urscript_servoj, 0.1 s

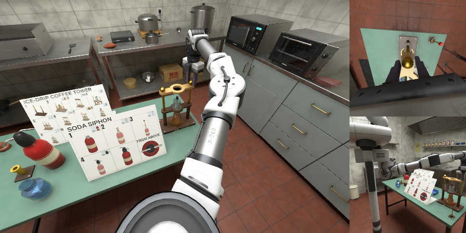R joints 38 106 -98 45 -73 95 64, 894 -183 1078, 1 0 -100, -85 -53 -1, 38. Torso joints 682. Base. Head -7 46. Camera 250 -10 1475, 69 -8 -72, -12 -99 0
servoj([0.6714, 1.8470, -1.7070, 0.7882, -1.2819, 1.6629, 1.1252])
rq_move(168)
set_torso([0.682])
set_base([0.000, 0.000, 0.0000])
set_head([-0.1220, 0.7988])

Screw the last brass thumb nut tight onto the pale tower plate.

servoj([0.6737, 1.8379, -1.6824, 0.7938, -1.3097, 1.6716, 0.6348])
set_base([0.000, 0.000, -0.0001])
set_head([-0.1241, 0.7982])
